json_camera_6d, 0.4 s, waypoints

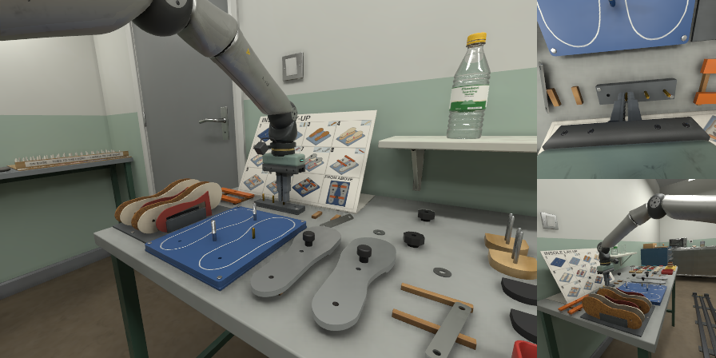R 43 50 691, 3 98 22, -80 -11 59, 4. Base. Camera 222, -3 -98 -22
{"arm": {"position": [0.043, 0.050, 0.691], "rotation": [-0.595, 0.193, -0.780, -0.803, -0.105, 0.586], "gripper": 0.004}, "base": [0.000, 0.000, 0.000]}

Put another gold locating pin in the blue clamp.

{"arm": {"position": [0.030, -0.004, 0.653], "rotation": [-0.595, 0.195, -0.780, -0.803, -0.104, 0.587], "gripper": 0.000}, "base": [0.000, 0.000, 0.000]}
